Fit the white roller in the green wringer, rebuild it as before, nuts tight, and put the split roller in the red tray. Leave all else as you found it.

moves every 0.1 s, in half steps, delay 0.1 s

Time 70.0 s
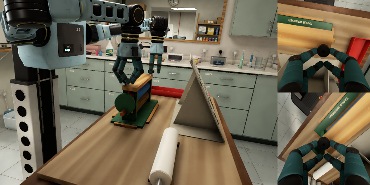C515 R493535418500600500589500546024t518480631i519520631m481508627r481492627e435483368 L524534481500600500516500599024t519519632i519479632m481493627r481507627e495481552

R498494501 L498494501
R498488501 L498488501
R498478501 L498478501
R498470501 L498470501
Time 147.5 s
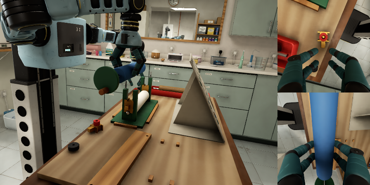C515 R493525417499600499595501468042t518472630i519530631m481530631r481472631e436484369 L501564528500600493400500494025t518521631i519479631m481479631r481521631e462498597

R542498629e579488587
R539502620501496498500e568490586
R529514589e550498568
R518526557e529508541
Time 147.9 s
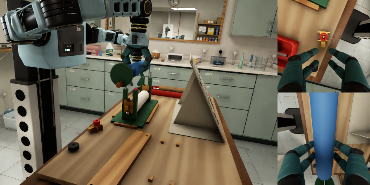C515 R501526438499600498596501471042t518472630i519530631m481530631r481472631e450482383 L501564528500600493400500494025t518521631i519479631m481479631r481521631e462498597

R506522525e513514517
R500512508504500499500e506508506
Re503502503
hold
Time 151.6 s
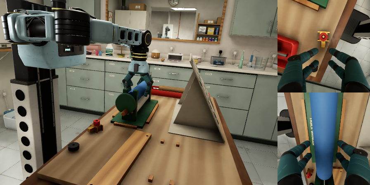C515 R503552446500600500596500472066t518459631i519541631m481541631r481459631e454493387 L501564528500600493400500494025t518521631i519479631m481479631r481521631e462498597

R496406495
R488392481500502500500
R478392461500504500500
R462418432502508499500
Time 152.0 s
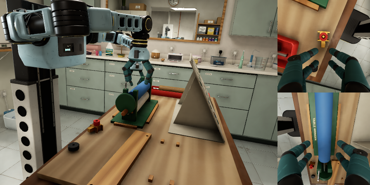C515 R502537444500600500596500472066t518459631i519541631m481541631r481459631e453488386 L501564528500600493400500494025t518521631i519479631m481479631r481521631e462498597

R448450405502514499500e436482428
R439478389502516501500e417498413
R435494382502518501500t500506500i500495500m500494500r500506500e407504414
R429510384502518501500t500512500i500488500m500488500r500512500
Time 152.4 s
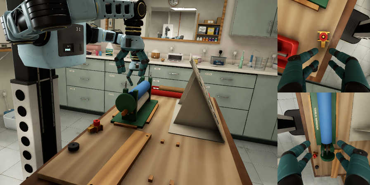C515 R495528429501600501594499465066t518459631i519541631m481541631r481459631e443484375 L501564528500600493400500494025t518521631i519479631m481479631r481521631e462498597

R426524389502518499500r500512500
R421544399502518499500t500512500i500488500m500488500r500512500
R420560409502518499500t500511500i500488500m500488500r500512500
R419572420502518501500t500508498i500488497m500488497r500511498
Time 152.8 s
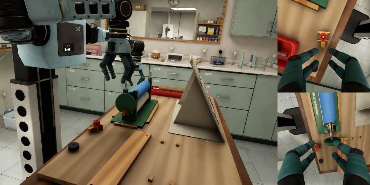C515 R483532411502600503590499455040t518472631i519529632m481529631r481471631e426487362 L500564528500600493400500494025t518521631i519479631m481479631r481521631e462498597

R419580426502518501500t500504500i500495500m500495500r500504500
R418584431502518499500t500507498i500490497m500490497r500509498
R419584435502516499500t500515495i500479492m500479492r500521492
R427588441502514499500t500504499i500494499m500494499r500506499
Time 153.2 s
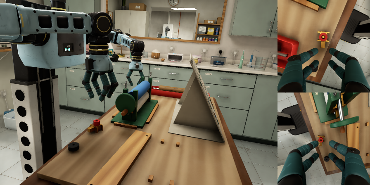C515 R468548397503600505584500445015t518484629i519515629m481515629r481484629e401495355 L500564528500600493400500494025t518521631i519479631m481479631r481521631e462498597

R439588452502512499500t500495502i500506502m500506502r500495502
R459578469
R478562482i500509503
R489538493500502500500
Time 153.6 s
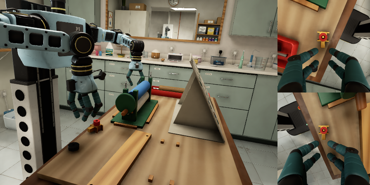C515 R460560391504600506581500441022t518480631i519519630m481518630r481482630e390497355 L500563528500600493400500494025t518521631i519479631m481479631r481521631e462498597

hold
hold
hold
hold
hold
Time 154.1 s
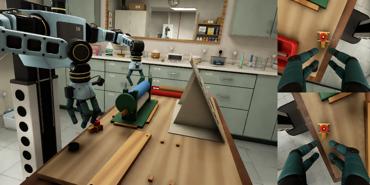C515 R460564391504600506580500441025t518479631i519521631m481521631r481479631e389498355 L500564528500600493400500494025t518521631i519479631m481479631r481521631e462498597

hold
R501500502
R501500504
hold
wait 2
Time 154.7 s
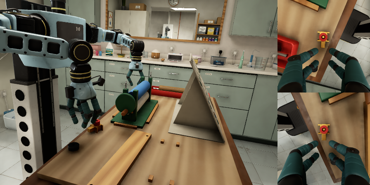C515 R460564391504600506581500441025t518479631i519521631m481521631r481479631e390498355 L500564528500600493400500494025t518521631i519479631m481479631r481521631e462498597

R498510501 L502512499500502500500
R498524501499502498500 L504524501500506500500
R501536502 L504538501500508500500
R501542502499504498500 L502542499500508500500
R499542502500502500500 L500542500
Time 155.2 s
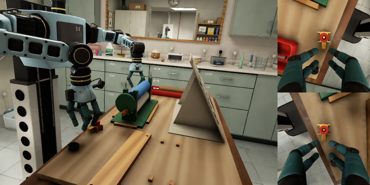C515 R460567391504600506580500440025t518479631i519521631m481521631r481479631e390498355 L501567528500600493400499497025t518521631i519479631m481479631r481521631e463498597

R498536501 L500536500
R498524501 L498524501
hold
hold
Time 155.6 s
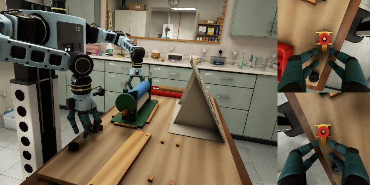C515 R461573391504600506580500439025t518479631i519521631m481521631r481479631e392500355 L502573528500600493400499499025t518521631i519479631m481479631r481521631e465500596

Rt500505500i500495500m500496500r500505500 Lt500495500i500504500m500505500r500496500
hold
Rt500506500i500495500m500496500 Lt500495500m500505500
Rt500506500i500495500m500496500r500505500 Lt500495500i500504500m500505500r500496500
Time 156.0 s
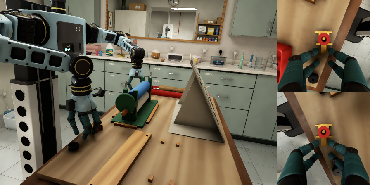C515 R460574391504600506580500439019t518482631i519518631m481519631r481482631e392500355 L501574528500600493400500499020t518517631i519481630m481482631r481519631e465500596

Rt500505500i500495500m500496500r500505500 Lt500495500m500505500r500496500
Rt500506500i500495500m500496500r500505500 Lt500495500i500504500m500505500r500496500
Rt500500499i500500499m500496500r500505500 Lt500501500m500505500r500496500
Rt500500499i500500499m500496500r500505500 Li500499501m500505500r500496501
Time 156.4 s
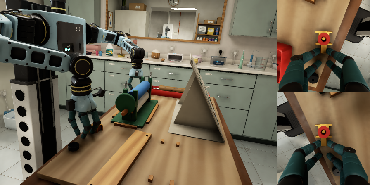C515 R460574391504600506580500439011t518487632i519514632m481514631r481488631e392500355 L501574528500600493400500499012t518512631i519484631m481488631r481514631e465500596

Rm500496500r500505500 Li500499500m500505500r500496500
Rm500496500r500505500 Lm500505500r500496500
Rm500496500r500505500 Lm500505500r500495500
Rm500496500 Lr500495500
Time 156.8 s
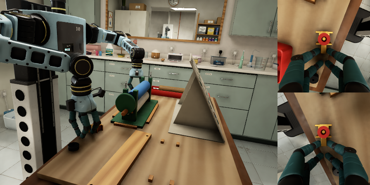C515 R460574391504600506580500439012t518486631i519515631m481510631r481493631e392500355 L501574528500600493400500499014t518514631i519484631m481493631r481510631e465500596

Rm500499500r500501500 Lr500495500
Rt500511495i500483493m500484492r500516491 Lt500493498i500509497m500509496r500491496
Rt500522489i500468482m500470480r500530479 Lt500482492i500526488m500525484r500476485
Rt500528483i500460471m500462469r500538467 Lt500495500i500501500m500502499r500497499
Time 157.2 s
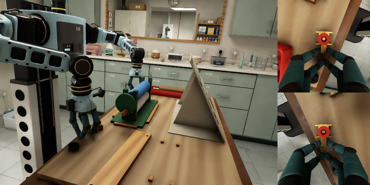C515 R460574391504600506580500439010t518487631i519514631m481508631r481495631e392500355 L501574528500600493400500499013t518514631i519484631m481494632r481507632e465500596

Ri500461472 Lt500492497i500513495m500516492r500484493
Lt500482490i500528484m500530479r500470480
Rr500536469 Lt500473482i500540471m500540465r500460466
Lt500474483m500539466
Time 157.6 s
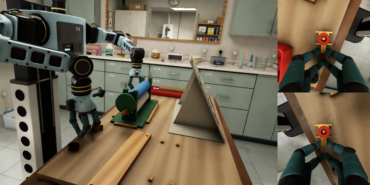C515 R460574391504600505580500439007t518489630i519513630m481506630r481497630e392500355 L501574528500600493400500499008t518511630i519486630m481495631r481506631e465500596

Lt500475484m500539466
Lt500476485r500461467
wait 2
R498492501503500495500 L498494501497500497500
R498482501505500490500 L499486502493500496500
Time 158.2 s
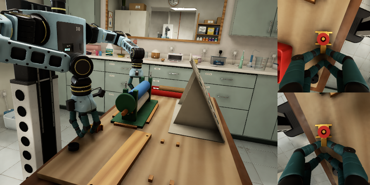C515 R460574391504600505580500439007t518489630i519513630m481506630r481497630e392500355 L501574528500600493400500499007t518510629i519486630m481496631r481505631e465500596

R496458499507500488500 L499470502488500493500
R496432499507500488500 L497452503486500494500
R496404501505502490500 L496426501488500495500
R498384501 L498402501
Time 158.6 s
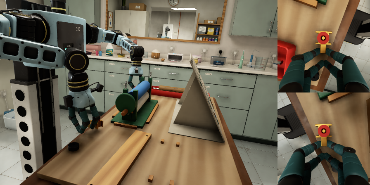C515 R460568391510599509579497439007t518489629i519513630m481506630r481497630e386498355 L502570528503599488400502499007t518510629i519486630m481496631r481505631e460498598

R498372501 L500388500
R501368502 L499386498
R509372508501496502500 L501386491
R524382518501492504500 L507392481
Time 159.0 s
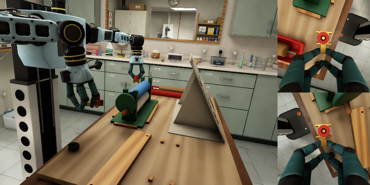C515 R461545391513599509579496439007t518489629i519513630m481506630r481497630e384495356 L502551528504599485400504498007t518510629i519486630m481496631r481505631e457495600

R554406532499482509500t500525485i500461471e601474494 L520410456506510505500e568482462
R580434544495472512500 L533432431509520508500e603478439
R600456555494466514500 L544456411513526509500e620472415
R610470560492464515500 L549470401513526509500
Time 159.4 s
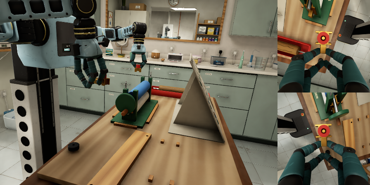C515 R468531395508599510584498446007t518489629i519513630m481506630r481497630e397492355 L504537522502599487400502503007t518510629i519486630m481496631r481505631e466493595

R609476563492464515500 L548478397512526507500
R603484563491466513500 L544482399512526505500
R578506549494474508500 L542488406512526505500
R552532532495482506500 L537498417509522503500
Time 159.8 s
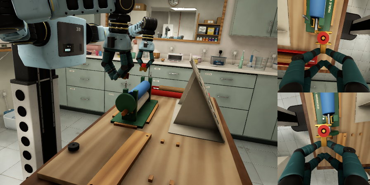C515 R486527405497600505593505464007t518489629i519513630m481506630r481497630e424487362 L513533505495600496402496518007t518510629i519486630m481496631r481505631e485489577

R526548515 L524512442507516502500t501476486i500540471
R508550506 L511524467502508499500
R499534502 L503520489
R497516503 L500512500
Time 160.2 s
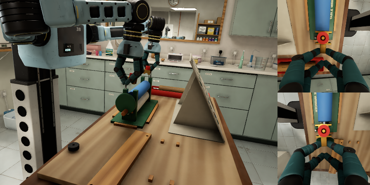C515 R493533409493600503595508471007t518489629i519513630m481506630r481497630e433488366 L518534494492600502404492528007t519510629i519486630m481496631r481505631e493488564

R498504501501500498500 L499504502
hold
hold
R498498501
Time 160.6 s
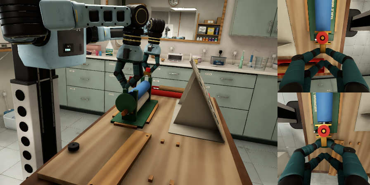C515 R493536409494600503596507471007t518489629i519513630m481506630r481497630e432489366 L518536494493600501404493528007t519510629i519486630m481496631r481505631e493489564

hold
hold
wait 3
R495504504500502500500 L497504503
R495512504502506501500 L493512504500502500500i500540470
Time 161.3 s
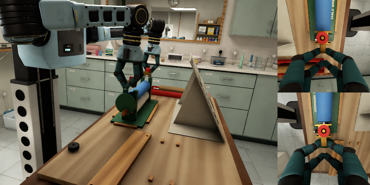C515 R493536409494600503596507471007t518489629i519513630m481506630r481497630e432489366 L518536494493600501404493528007t519510629i519486630m481496631r481505631e493489564

R495514504 L493514504
R497512503 L494512502
R496508501 L496508501
L498504501
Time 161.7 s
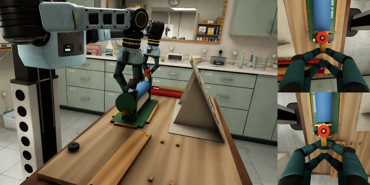C515 R493538410493600504595508469007t518489629i519513630m481506630r481497630e432491365 L518539494493600501405493529007t519510629i519486630m481496631r481505631e493490565

R499502498t501525486i499461470 L501502502
R501500496 L503500503
R500502494501500498500 L502500506497500497500
R496502495503500495500 L500502506494500495500
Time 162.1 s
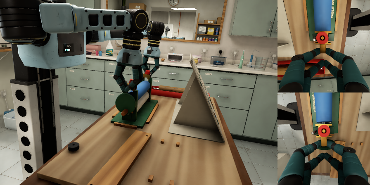C515 R493539409493600504595508469007t519489630i519512630m481506630r481497630e432491365 L518539495493600501405493529007t519510629i519487630m481496631r481505631e493490565

R495506497505502490500 L497506505489500493500
R493508498506502486500 L497508505487500491500
R494510500507502483500 L495510504484500490500t499477486i501540469
R492510500507500481500 L495512504484498490500
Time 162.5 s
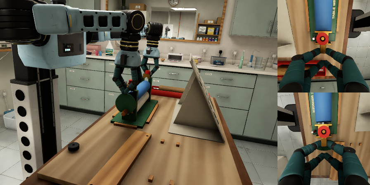C515 R492540409499600507595503469007t519489630i519512630m481506630r481497630e429492364 L518540495497600496404498530007t519510629i519487630m481496631r481505631e491491568

R494508502
hold
L496500501498500499500
hold
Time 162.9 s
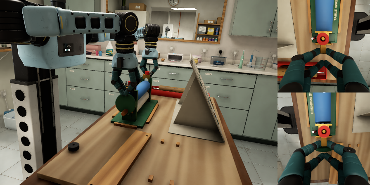C515 R492542409506599510595497469007t519489630i519512630m481506630r481497630e425493361 L518542495500599490404503529007t518510629i519487630m481496631r481505631e489493572

hold
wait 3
R496498501
hold
hold
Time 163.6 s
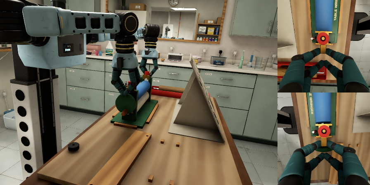C515 R492542409506599510595497469007t519489630i519512630m481506630r481497630e425493361 L518542495501599490404504529007t518510629i519487630m481496631r481505631e489493572

hold
R496510499502500499500 L499510502498500501500
R498522499 L499522504
R498532499504500499500 L499532504496500501500
R496534499 L499534502e497508505
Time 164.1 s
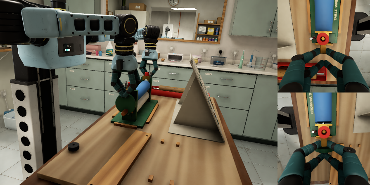C515 R492544409506599510595497469007t519489630i519512630m481506630r481497630e424494361 L518544495500599489404503529007t518510629i519487630m481496631r481505631e489493572

R496532501 L497532503e499506502
R496528499t500519490i500468479m500471479r500529478 L497526503t500482491i500533479m500532477r500468477
R498518501496502501500t500507498i500488495m500489495r500511495 L499516502503500497500t500494497i500512495m500512494r500488494
R498506501490502503500t500499500i500501500m500501500r500499500 L498506501509500495500t500501500i500499500m500499500r500501500
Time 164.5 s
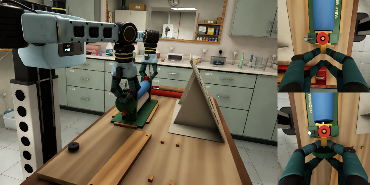C515 R492549409506599511595498469007t519489630i519513630m481507630r481497630e424496361 L518550495500599488404503529008t518511630i519487630m481496631r481505631e488495573

Rt500497500i500503500m500503500r500497500 Lt500503500i500497500m500497500r500503500
Rt500495500i500505500m500505500r500495500 Lt500504500i500495500m500495500r500505500
Rt500490500i500509500m500511500r500486500 Lt500511500i500490500m500486499r500513499
Ri500509500r500486500 Lt500511501i500490501m500487500r500512500
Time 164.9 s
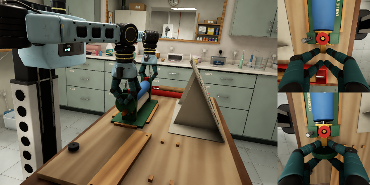C515 R492550409505600507595498468015t519485630i519517631m481510630r481493630e425496362 L518550495502600492404504529015t518514630i519483630m481492631r481509631e489494572

Rt500496501i500503501m500509501 L498498501t500505501i500496501m500489500r500510500
Li500501500
R498490501i500498500 L498494501i500503500
R498474501 L498490501
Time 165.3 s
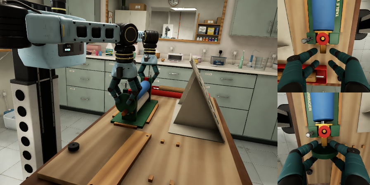C515 R492550409505600507595498468026t519479631i519522631m481520631r481480631e425496362 L518550495502600492404504529028t518521631i519477631m481480631r481520631e489494572

R496450495t500488500i500511500m500513500r500487501e501476502 L498482501
R497426484t500476500i500524500m500525500r500475501 L499472502
R500428458498500501500t500475500i500525500m500525500r500475500 L501462504502500501500
R501454422497502503500 L506452506504500501500
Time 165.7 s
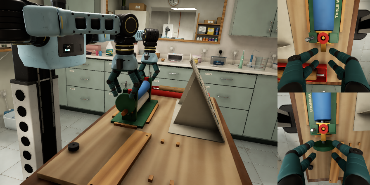C515 R492541407505600507595497468053t519464632i519534632m481534632r481466632e425493361 L518547496502600492404504529026t518521631i519479631m481479631r481521631e489494572

R502490391495504504500r500491499 L511448509507500502500
R504516375495506504500 L514446512509500501500
R506534375493506504500i500501500 L517450514509500501500
R507550381493506504500 L515456514509500501500
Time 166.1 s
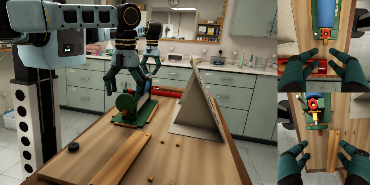C515 R493539390503600505594499466077t519453631i519547631m481546631r481454631e420492359 L520538497501600496404502529026t518521631i519479631m481479631r481521631e490491570

R509564386493506504500 L512464513507500502500e505480488
R513574392492506502500 L509472510
R511584405492504502500 L504482507504500501500
R508596424 L501490504
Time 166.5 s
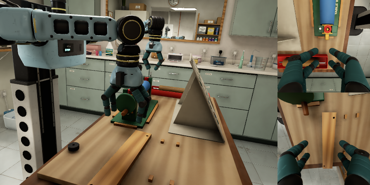C515 R495549371501600502593500463078t519453631i519547631m481547631r481453631e418495358 L522532499500600499404500529026t518521631i519479631m481479631r481521631e490488569

R505594448494502502500
R502580472
R501554489
R499530498
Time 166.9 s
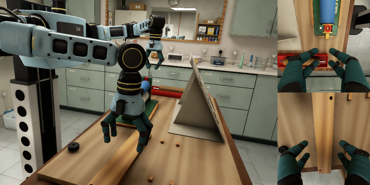C515 R496564362499600500593501462078t519453631i519547631m481547631r481453631e419499359 L523532499500600500404500529026t518521631i519479631m481479631r481521631e491487568

R498510501499500498500
hold
hold
hold
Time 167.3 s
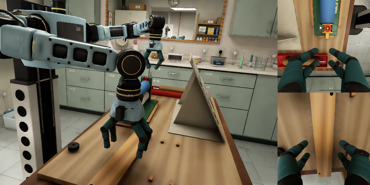C515 R496567362500600500593500462078t519453631i519547631m481547631r481453631e420500359 L522532499500600500404500529026t518521631i519479631m481479631r481521631e491487568

R498516501
R497532497500498500500
R495544497
R495542497
R498530499
